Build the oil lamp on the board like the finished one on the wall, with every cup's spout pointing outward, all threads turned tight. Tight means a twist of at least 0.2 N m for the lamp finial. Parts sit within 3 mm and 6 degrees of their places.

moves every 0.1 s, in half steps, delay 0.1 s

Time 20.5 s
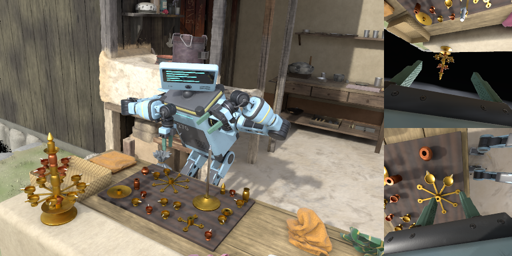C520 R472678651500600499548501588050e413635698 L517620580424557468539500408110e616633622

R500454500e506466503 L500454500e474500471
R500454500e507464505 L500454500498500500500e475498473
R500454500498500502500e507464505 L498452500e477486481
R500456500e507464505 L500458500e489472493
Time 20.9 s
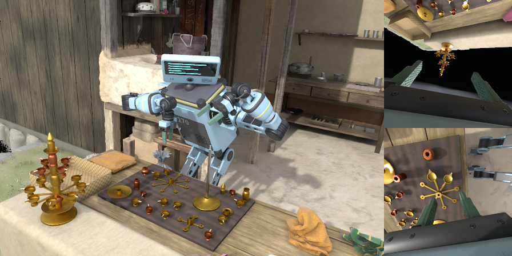C520 R472669651500600499548501588050e414628699 L517609580424556468539499408110e612631617

R500460500500500500500e507466507 L500460502e496468499
R500462500e507466509 L502460502e498464500
R500458500e509464509 L500458500e496462500
R500460500e509468511 L498460498e494466499
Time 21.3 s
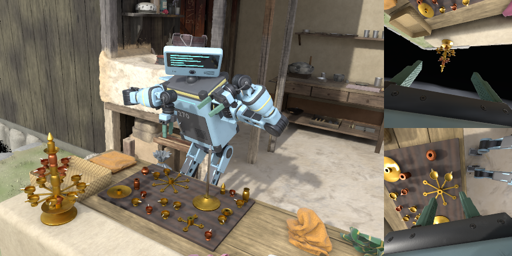C520 R472659651499600499547502588050e416620701 L517600580424556467539499408110e610624616

R500466500e511470511 L498466498e496466502
R500474500e512474513 L498476498e505466507
R500488500502500498500e509492511 L498490498502498500500e503478506
R500500500e507508505 L498500496
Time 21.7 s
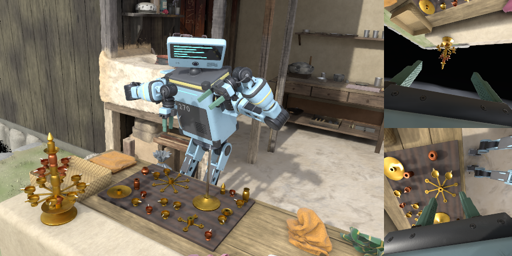C520 R472652651499600499548502588050e418613703 L517593580424557468539499408110e609617617

Re502512500 L498504498502500500500
hold
hold
hold
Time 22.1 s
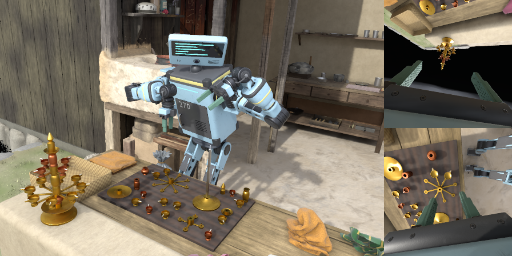C520 R472652651500600500548500588050e419615704 L516593579425557468539500408110e609616617

R500498500 B500500501
B504501508
B510503521
L500500496 B518506537
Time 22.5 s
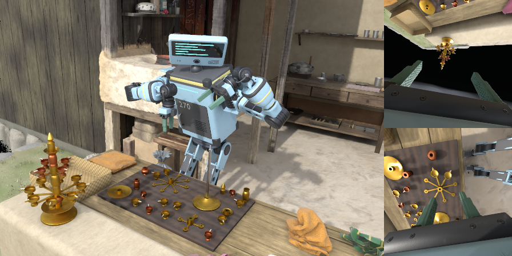C520 R473652651500600499547501588050e419615702 L518593579425557467540500408110e610616617

B524509550
B528510560
B531511566
B533512570
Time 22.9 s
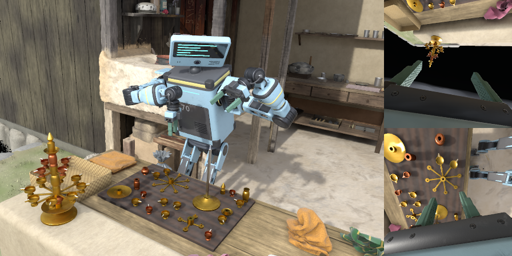C520 R482652635500600499534501594050e421615678 L536593570430557457553500415110e622616622

B533512569
B531512565
B527510558
B522508548
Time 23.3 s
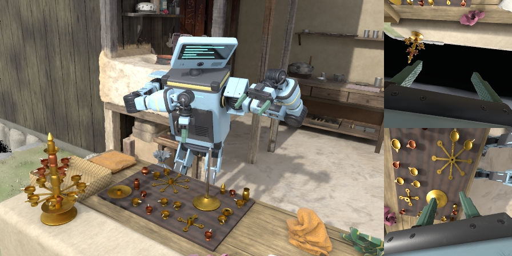C520 R498652614500600500513500599050e430615644 L565593562441557443569500428110e638616631

R500498504500500500500 B516506535
B509503520
hold
hold
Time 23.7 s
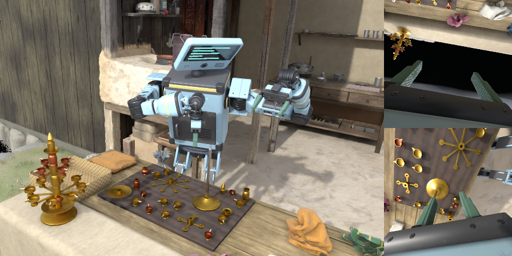C520 R510652605500600500502500600050e438615627 L582593561448557437577500436110e647616637

R494506499500498500504 L499498504 B500500500
R487520490500496500500e486494502
R473546475500490500500e470496506
R459566465500484500500e465516508
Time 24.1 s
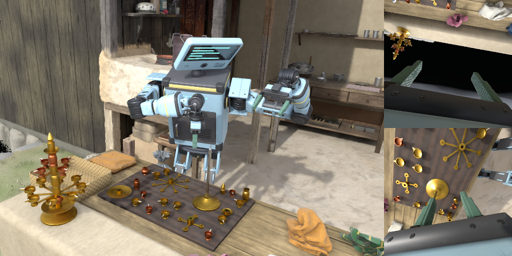C520 R508654604500600500500500600054e437614627 L582593562448557437577500436110e647616638

R449578460500480500500
R446582458500480500500
R446582456500480500500
R448584454498480500500
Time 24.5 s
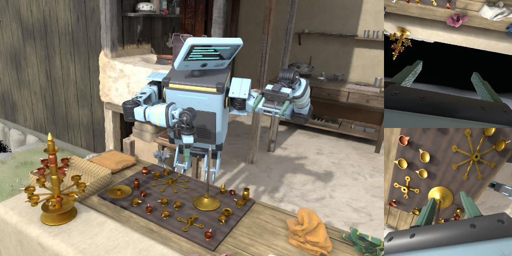C520 R498670596500600500486500599054e429621629 L582593561448557437577500436110e647616638

R448584454498478500500
R446584456500478500500
R446584456500480500500
R446584458498480500500
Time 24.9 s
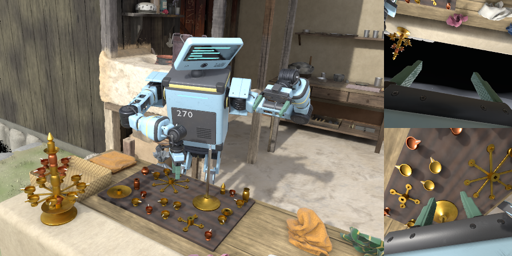C520 R486689586500600501470499595054e425629632 L582593561448557437577500436110e647616638

R453580461498482500500
R462574468498486500500
R477554481498490500500
R491530491
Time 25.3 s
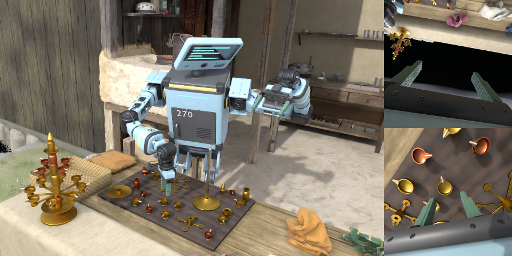C520 R475707578499600500458500591054e425637634 L582593561448557437577500436110e647616638

R500512498
hold
R500500500
hold
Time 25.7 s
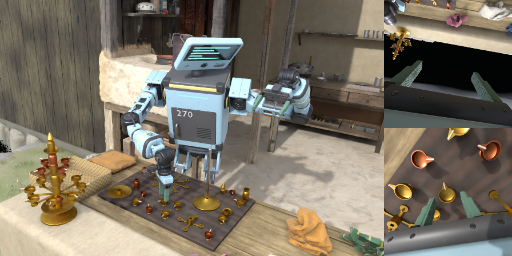C520 R474711577499600499456500590054e426639634 L582593561448557437577500436110e647616638

hold
R500506500
R500514500502502500500
R502526498502504500500
R502534498
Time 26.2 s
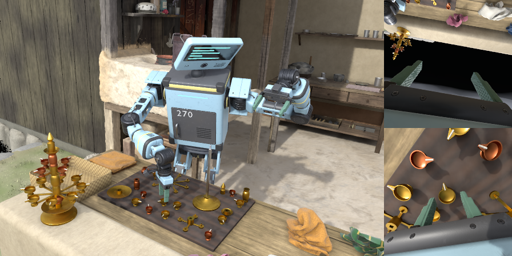C520 R474713577499600500457500590054e427640634 L582593561448557437577500436110e647616638

R502528498
R500514498
R500504500
hold
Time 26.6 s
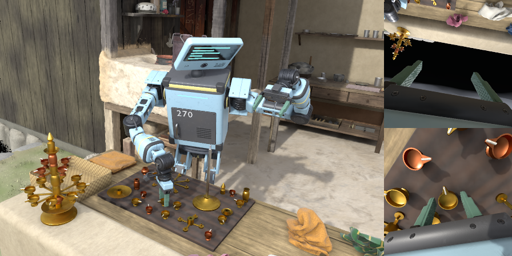C520 R474718576499600500458499591054e429643635 L582593561448557437577500436110e647616638

R500500500500500500460
R498500500500502500460
R500500500500500500460
R500500500500500500462
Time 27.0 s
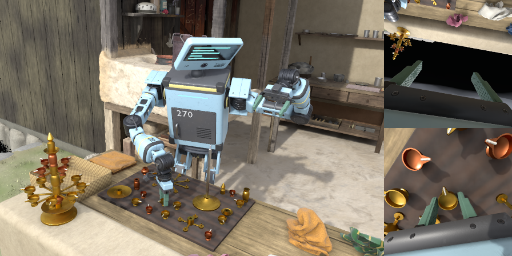C520 R474718576499600500458499591037e429643635 L582593561448557437577500436110e647616638

R500498500
R498494502
R497486506
R491476525500502500500
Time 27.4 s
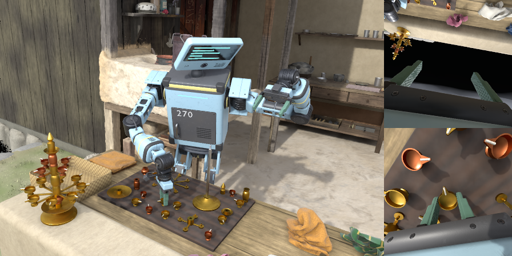C520 R474718577499600500458499591037e429643635 L582593561448557437577500436110e647616638

R482468547500504500500
R472470568500504498500e422486524
R468476583502506498500
R465484591502506500500
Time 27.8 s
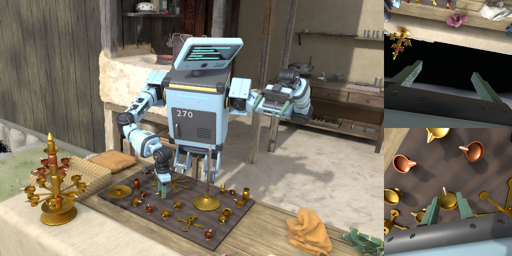C520 R470712586500600499460501592037e417640639 L582593561448557437577500436110e647616638

R465488591502506500500
R463498593502506500500
R463508591500506500500
R468514583500506500500
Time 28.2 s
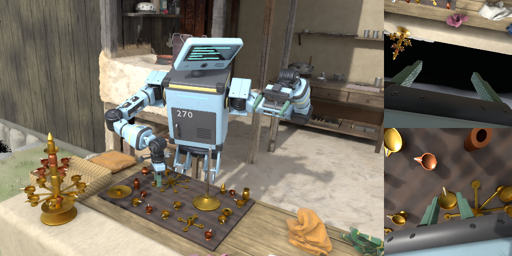C520 R463710606500600500465500594037e401640649 L582593561448557437577500436110e647616637

R474516568
R485514540502502502500
R494510519e493498507
R499504506
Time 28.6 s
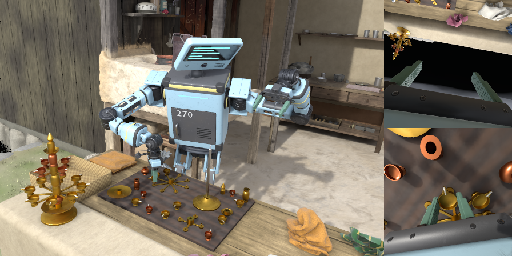C520 R458713621500600500468500595037e392642658 L582593561448557437577500436110e647616637

hold
hold
hold
R500502498
R500506498500502500500
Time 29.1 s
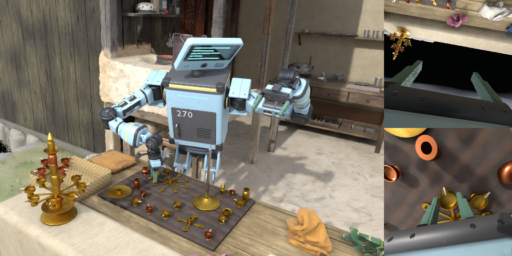C520 R457713622500600500468500595037e392641658 L582593561448557437577500436110e647616637

R500508500
R502508500
R502508500
R500508500
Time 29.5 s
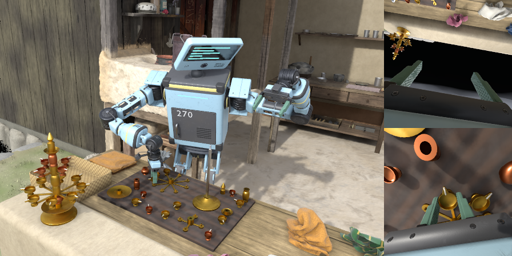C520 R457715621500600500469500595037e393642658 L582593561448557437577500436110e647616637

R500510500
R500510500
R500506500
hold
